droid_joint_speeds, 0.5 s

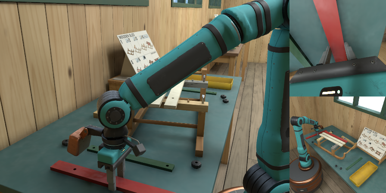R joints -29 -1 123 0 57 35, 525 254 14, 0 0 -100, 12 99 0, 41. Camera 275 813 482, 27 -91 -33, -96 -28 0

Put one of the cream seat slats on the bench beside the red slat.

[0.00, -0.01, -0.02, 0.00, 0.02, 0.00, 0.49]
